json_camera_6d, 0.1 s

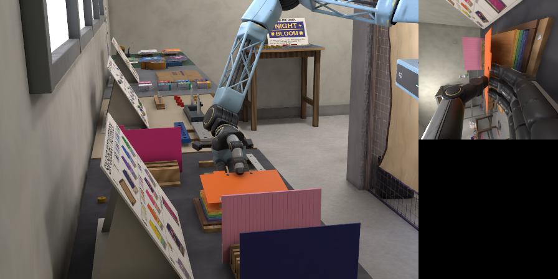R 76 83 1400, 15 50 -86, -1 87 50, 0, tips 0 -10 175, 30 8 178, 0 9 178, -30 9 177. Camera 526, -2 -97 -26
{"arm": {"position": [0.076, 0.083, 1.400], "rotation": [-0.988, 0.070, -0.134, -0.006, 0.866, 0.500], "gripper": 0.000, "thumb": [0.000, -0.010, 0.175], "index": [0.030, 0.008, 0.178], "middle": [0.000, 0.009, 0.178], "ring": [-0.030, 0.009, 0.177]}}

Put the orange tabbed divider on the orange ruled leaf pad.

{"arm": {"position": [0.077, 0.087, 1.400], "rotation": [-0.988, 0.071, -0.134, -0.006, 0.866, 0.500], "gripper": 0.000, "thumb": [0.000, 0.009, 0.165], "index": [0.030, -0.002, 0.173], "middle": [0.000, -0.001, 0.173], "ring": [-0.030, -0.001, 0.173]}}
